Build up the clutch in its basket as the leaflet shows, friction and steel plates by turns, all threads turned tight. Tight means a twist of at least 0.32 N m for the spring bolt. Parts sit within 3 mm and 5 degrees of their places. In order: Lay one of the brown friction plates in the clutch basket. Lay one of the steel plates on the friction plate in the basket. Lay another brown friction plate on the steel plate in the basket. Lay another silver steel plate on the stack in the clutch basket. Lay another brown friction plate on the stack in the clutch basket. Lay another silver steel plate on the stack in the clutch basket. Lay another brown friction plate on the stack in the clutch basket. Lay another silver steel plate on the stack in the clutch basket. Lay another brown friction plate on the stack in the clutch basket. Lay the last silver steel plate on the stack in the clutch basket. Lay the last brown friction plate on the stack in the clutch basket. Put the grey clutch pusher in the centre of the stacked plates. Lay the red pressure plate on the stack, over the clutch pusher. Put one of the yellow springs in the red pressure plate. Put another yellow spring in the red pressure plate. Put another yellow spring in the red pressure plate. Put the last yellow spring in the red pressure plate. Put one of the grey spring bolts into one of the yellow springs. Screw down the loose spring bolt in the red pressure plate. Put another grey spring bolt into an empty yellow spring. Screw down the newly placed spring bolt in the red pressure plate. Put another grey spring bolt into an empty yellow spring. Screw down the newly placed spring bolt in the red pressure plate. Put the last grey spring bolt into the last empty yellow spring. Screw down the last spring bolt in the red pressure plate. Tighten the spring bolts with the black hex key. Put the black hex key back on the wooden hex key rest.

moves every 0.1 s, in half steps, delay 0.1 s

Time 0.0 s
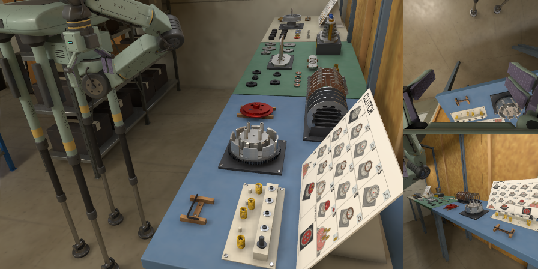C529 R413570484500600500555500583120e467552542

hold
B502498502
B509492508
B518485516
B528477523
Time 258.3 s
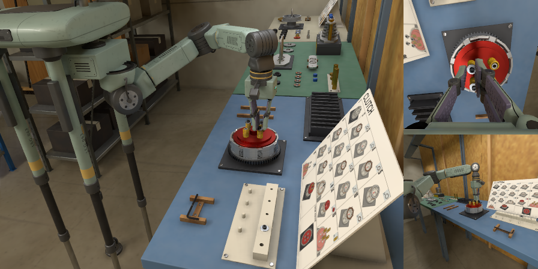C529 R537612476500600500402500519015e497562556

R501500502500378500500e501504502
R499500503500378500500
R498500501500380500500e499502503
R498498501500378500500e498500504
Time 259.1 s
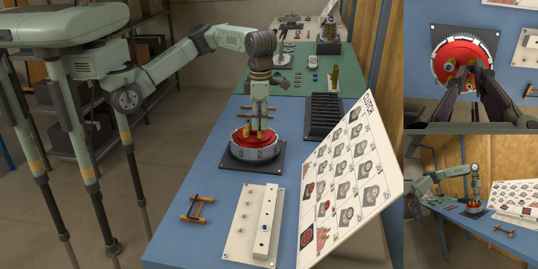C529 R537612476500600500500500400015e497562556

R497500499500378500500e500500500
R500500500500380500500e500500500
R499502498498378501500e504508500
R500502500500380500500e500500500
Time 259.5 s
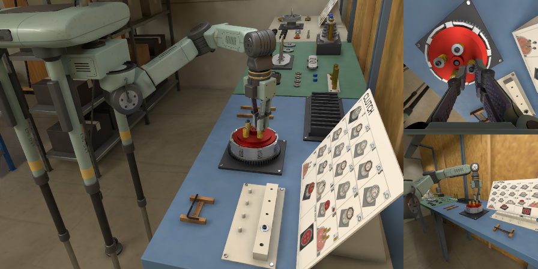C529 R536612476500600500578500437015e497562557

R499502498500378500500
R499502498500384500500
R499500498500426500500
hold
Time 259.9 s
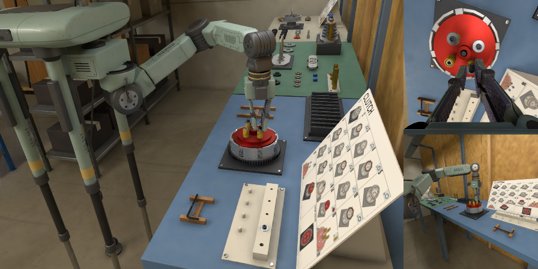C529 R536612476501600500600499507015e494557556

hold
R500500500498500501500
R500500500500508500492
R501500502500550500500
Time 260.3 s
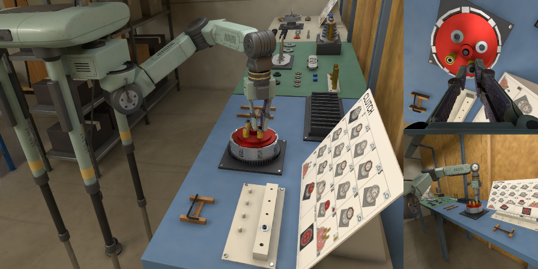C529 R536612476500600500600500507015e495557556

R501500502500594500500
R501500502500614500500e519544505
R501500502500620500500
R501502502500622500500
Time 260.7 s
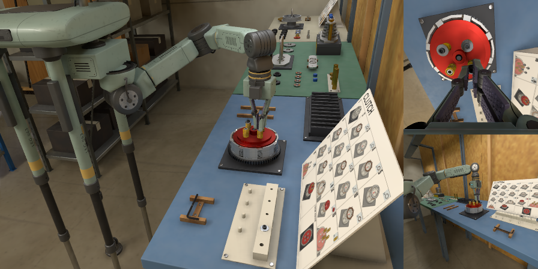C529 R536612476500600500569500427006e498565557

R503502501500622500497
R503502501500620500500
R503502501500622500500e506516499
R502502499499622498500e500502500
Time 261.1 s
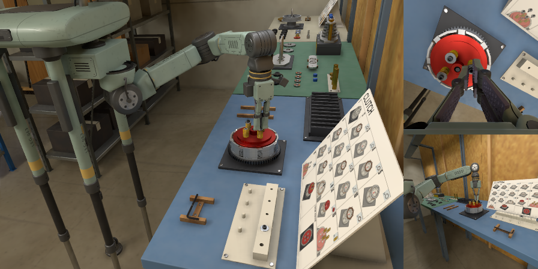C529 R537612476500600500498500400005e500571556

R502502499499620498500
R502502499500620500500e501498497
R502502499500622500500
R502502499500622500500e501498497
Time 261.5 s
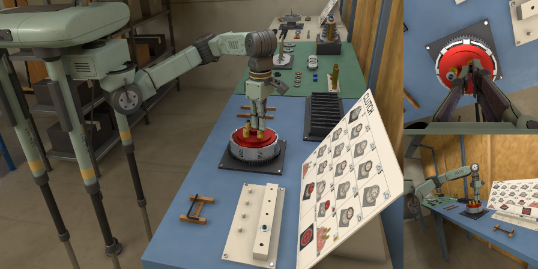C529 R537612476500600500423500437005e500571556

R501502497500622500500e499496498
R501502497500622500500
R501502497500620500500e502504499
R501502497500622500500e501498497
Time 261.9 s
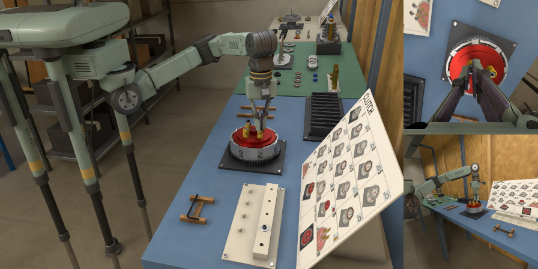C529 R537612476500600500402500520005e501572556

R501502497499622498500
R499502498500624500500e498496501
R499502498500620500500
R499502498502618499500e500498500
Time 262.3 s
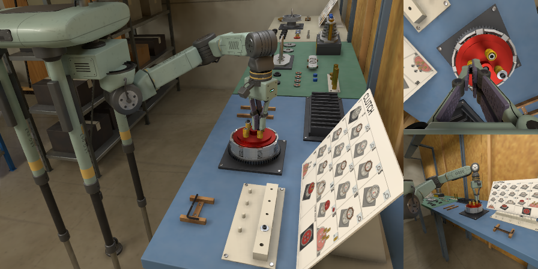C529 R537612475500600500454500589005e501571556

R499502498500622500500e498496501
R499502498500622500500
R497502499500620500500e498498501
R498502501499620498500e498498504
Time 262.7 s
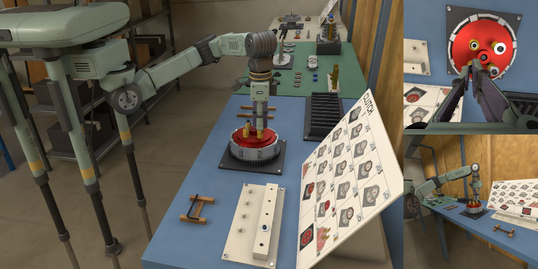C529 R537612475500600500539500592005e501571556

R498502501500606500509
R500500500500524500500
R502500499500434500500
R502500499500388500500
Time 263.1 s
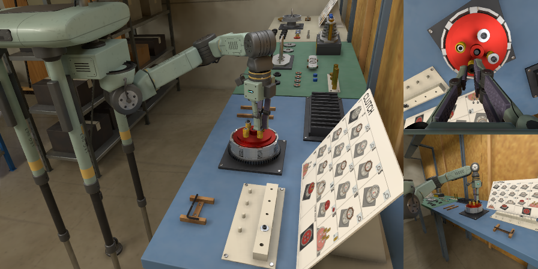C529 R536612475500600500557500582015e500571556

R502498499500380500500e486462499
R502498499500378500500
R503498501500380500500
R503500501498380501500e494486501
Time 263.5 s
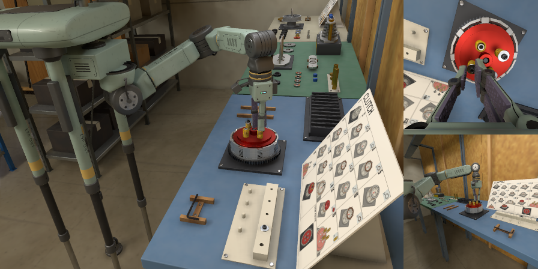C529 R537612475500600500473500596015e497563555

R501500502497378499500e496494505
R501500502500380500500e498498504
R501500502500382500500e500500500
R501500502500378500500e499502503
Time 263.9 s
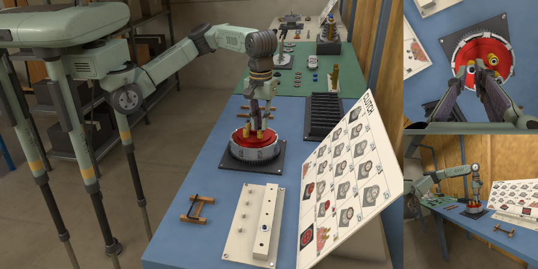C529 R537612475500600500409500541015e497562556

R501500502500376500500e499502503
R499500503500380500500e497494502
R498500501500378500500e499502503
R498500501500378500500e498498504
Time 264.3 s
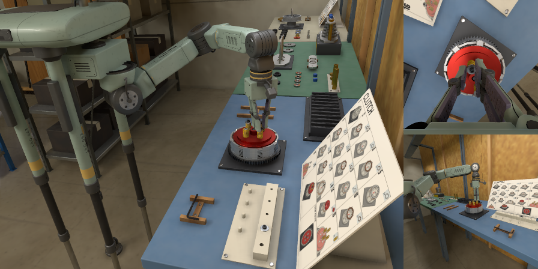C529 R537612476500600500411500454015e497562556

R498500501498380501500e501506502
R498500501500376500500e498498504
R498500501500378500500e501506502
R498500501500378500500
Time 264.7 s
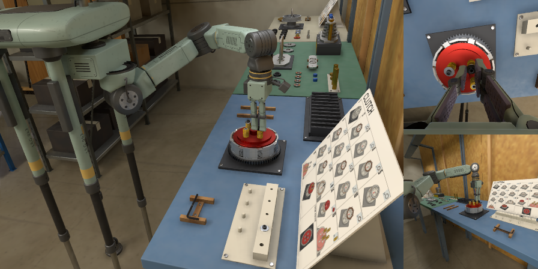C529 R537612476500600500480500402015e497562556

R500500500500380500500e501504502
R500498500500378500500
R499500498498380501500e503506501
R497502499500380500500e500502500
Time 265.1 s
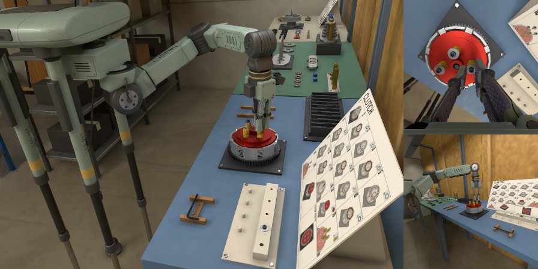C529 R537612476500600500563500422015e496562557

R499502498500380500500e504510500
R499502498500380500500e501498497
R499502498498386501500
R499502498500428500500
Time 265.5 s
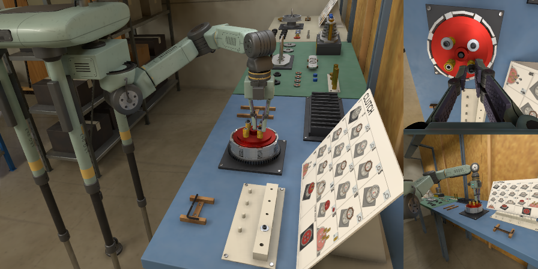C529 R536612476500600500600500496015e496561556

R500500500500470500500
hold
hold
R500500500500550500492
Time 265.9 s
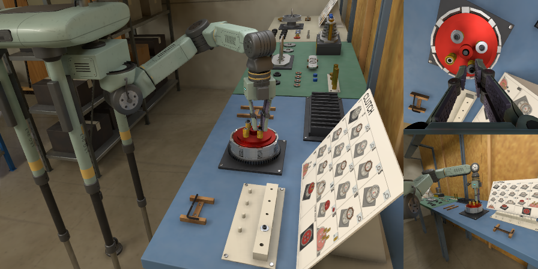C529 R536612476500600500600500509015e495560556

R501500502500598500500
R501502502500622500500e518544503
R501500502500620500500
R501502502502620499500
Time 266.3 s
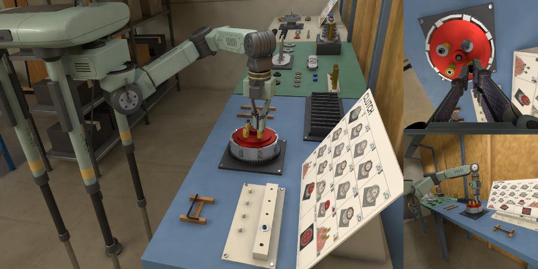C529 R536612476500600499576500435006e498567557

R503502501502620499500
R503502501500622500497e510522497
R503502501500620500500e503508501
R502502499500620500500
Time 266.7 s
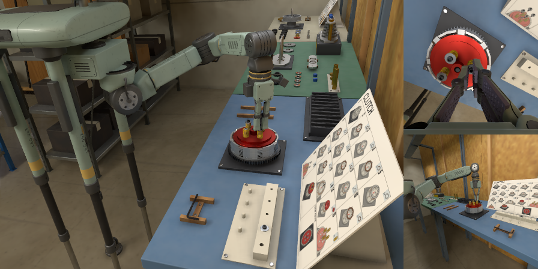C529 R537612476500600500498500400006e500571556

R502502499500618500500e498496501
R502502499500620500500
R502502499500620500500e502504499
R502502499500622500500e497492499
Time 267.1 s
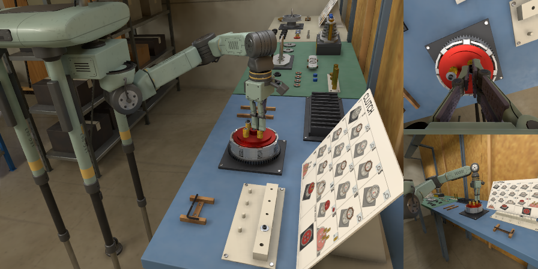C529 R537612476500600500422500437005e501572556

R501502497500622500500
R501502497500622500500e501498497
R501502497500622500500e501498497
R501502497500620500500
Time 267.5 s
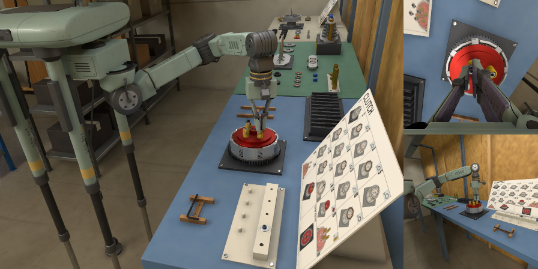C529 R537612476500600500402500520005e500571556

R501502497500622500500e500500500
R499502498500624500500
R499502498499620498500e502504499
R499502498500622500500e498496501
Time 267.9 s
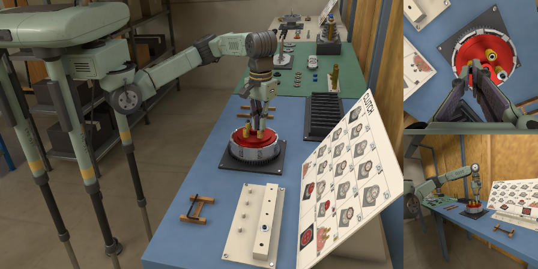C529 R537613475500600500454500589005e501572556

R499502498500622500500
R499502498500622500500e498494501
R499502498500620500500e497494502
R498502501500620500500
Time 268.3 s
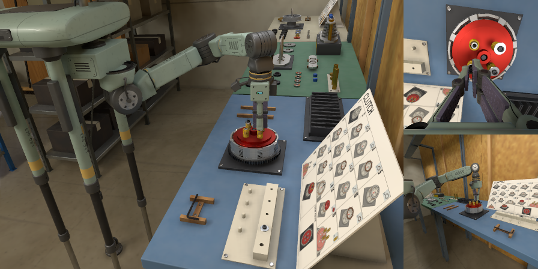C529 R537613475500600500540500592005e500571556

R500502500500604500509
R500500500500520500500
R502500499499434498500
R502500499500388500500
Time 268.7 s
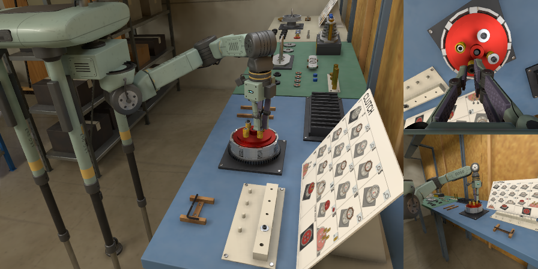C529 R537613475500600500557500582015e501572556

R502498499500378500500
R502498499500380500500
R502500499500380500500e484460500
R501500502500378500500
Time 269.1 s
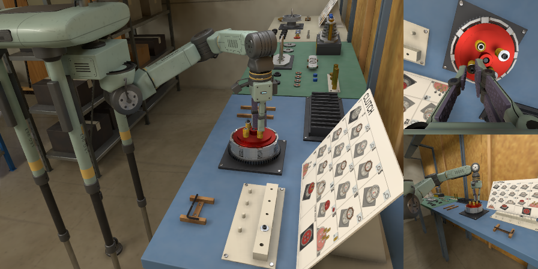C529 R537613475500600500473500596015e498565556

R501498502500378500500e492484502
R501500502498378501500
R503500501498380501500e499502503
R502500503500378500500e499502503
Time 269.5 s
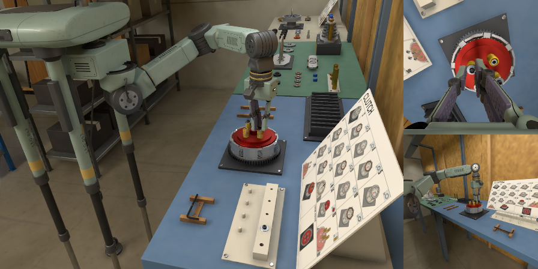C529 R537612475500600500408500539015e497562556

R499500503500380500500e502508503
R499500503500380500500e499502503
R498500501500378500500e497496502
R498500501500376500500e498498501
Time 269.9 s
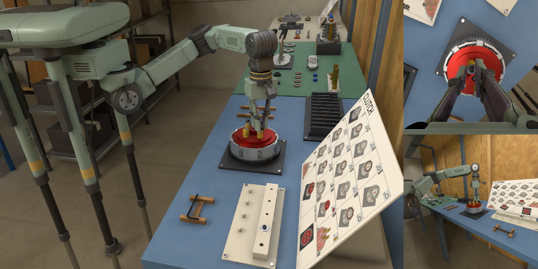C529 R537612476500600500411500455015e497562556

R498500501500378500500e499498503
R498500501500382500500e501504502
R498500501500378500500
R500500500500378500500e500502500
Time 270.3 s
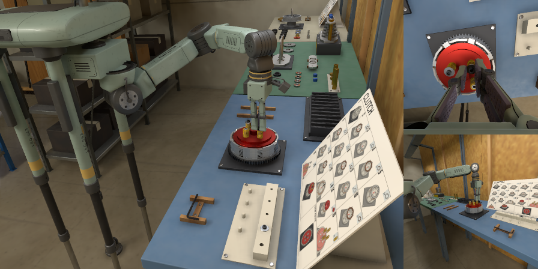C529 R537613476500600500479500402015e496562556

R500498500500378500500e500500500
R499500498498380501500e504508502
R497500499500380500500e500498500
R497502499500378500500e503506501
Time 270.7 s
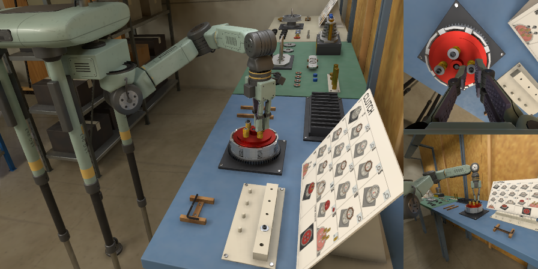C529 R537612476500600500562499421015e497562557

R499502498500378500500e499498498
R501502497498380501500
R499502498500388500500
R500500500500430500500
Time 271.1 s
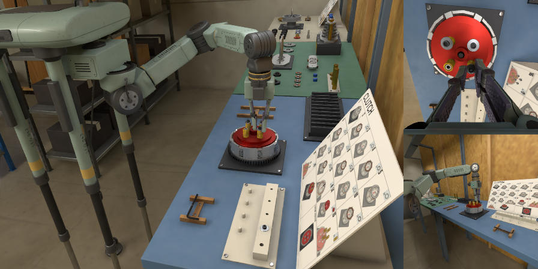C529 R536613476501600500600499504015e495558556

R500500500500474500500
hold
hold
R500500500500550500493
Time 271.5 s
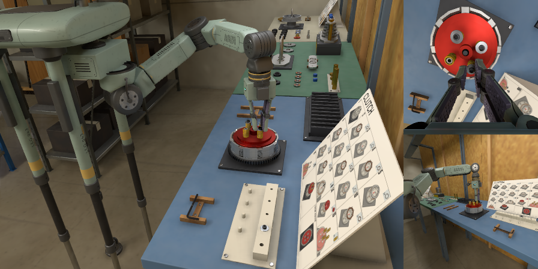C529 R536613476501600500600499509015e494557556

R501500502500600500492
R501502502500620500500
R501500502500620500500e518544503
R501502502500622500500
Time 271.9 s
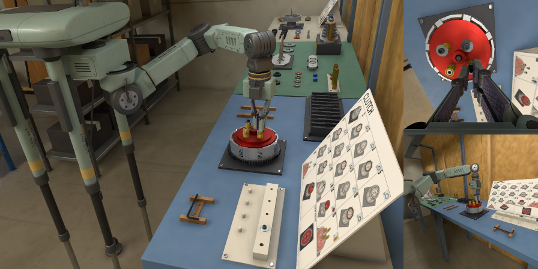C529 R536613476500600500576500436006e497565557

R503502501500614500500
R502502499500588500497
R502502499500560500500
R500502500500544500500
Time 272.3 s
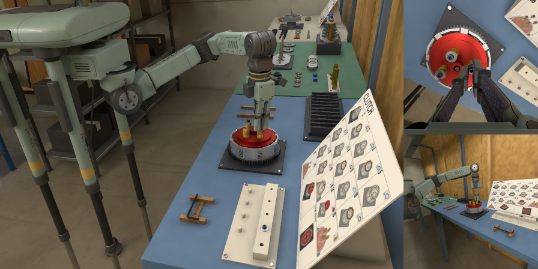C529 R537613476500600500522500402006e500570557

R500502500500540500500
R500502500500540500500
R502502499500544500500
R502500499500572500500e498494501
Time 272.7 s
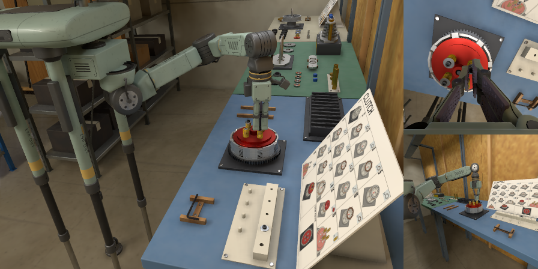C529 R537613476500600500491500400005e501572556

R502500499500602500500
R502500499500618500500e498494501
R502500499500618500500e499496498
R501502497500620500500e502504499
